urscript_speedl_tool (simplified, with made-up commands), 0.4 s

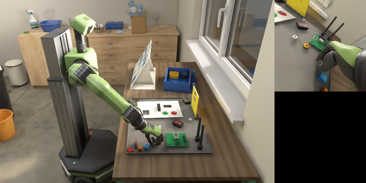R 70 801 872, 5 100 0, 100 -5 -3, 9, tips 15 32 125, 24 54 125, 7 58 125, -10 40 66. Base. Camera 825, -1 49 87, 100 2 0

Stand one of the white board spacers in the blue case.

speedl(in_tool([-0.002, 0.006, -0.114, -0.04, 0.16, -0.19]), a=5)
rq_move(255)
set_thumb([0.003, 0.023, -0.008])
set_index([-0.003, -0.014, -0.004])
set_middle([0.000, -0.013, -0.004])
set_ring([0.000, 0.000, -0.012])
set_base([0.000, 0.000, 0.000])
